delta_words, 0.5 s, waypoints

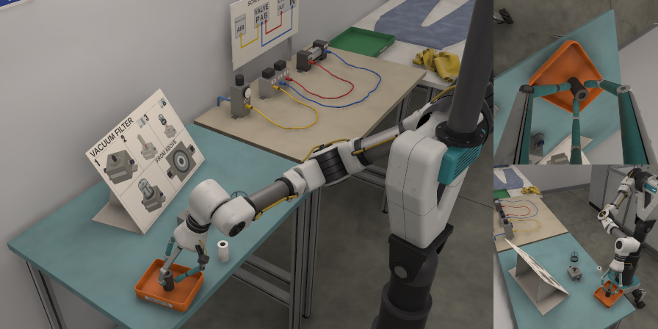R -228 1034 942, -42 91 1, -90 -42 7, 32, tips 0 -18 198, 22 13 199, -20 13 199. Camera 1079, -1 58 81, 100 3 0

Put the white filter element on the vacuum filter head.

R right 7 up 36 away 5 tipleft 1 open 17t500488501i506503500m493503500
